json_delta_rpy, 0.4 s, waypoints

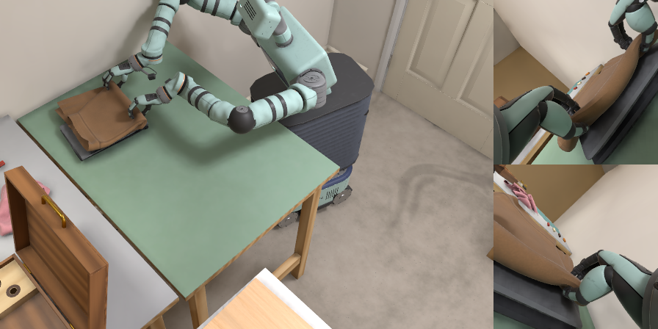R 774 -192 64, 51 -3 -86, 86 -7 51, 17, tips 13 24 104, 18 54 105, 3 54 105. L 738 -14 63, 51 -4 -86, -86 7 -51, 18, tips 13 -24 105, 17 -55 105, 4 -55 105. Base. Camera 968 1315 1392, -29 -56 -78, -90 44 1

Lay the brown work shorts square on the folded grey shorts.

{"right": {"position": {"x": -5.9, "y": -1.1, "z": 2.2}, "rotation": {"roll": 0.0, "pitch": 0.1, "yaw": 0.0}, "grip": 0.40, "thumb": {"thumb_x": -0.1, "thumb_y": -7.3, "thumb_z": 0.1}, "index": {"index_x": 0.1, "index_y": 6.1, "index_z": 0.0}, "middle": {"middle_x": 0.0, "middle_y": 7.0, "middle_z": -0.1}}, "left": {"position": {"x": -5.8, "y": -1.1, "z": 1.5}, "rotation": {"roll": -0.2, "pitch": 1.0, "yaw": 0.0}, "grip": 0.39, "thumb": {"thumb_x": 0.2, "thumb_y": 6.4, "thumb_z": -0.1}, "index": {"index_x": 0.3, "index_y": -6.7, "index_z": 0.0}, "middle": {"middle_x": 0.0, "middle_y": -7.0, "middle_z": -0.1}}, "base": {"forward": 0.5, "left": 0.0, "turn_left": 0.0}}
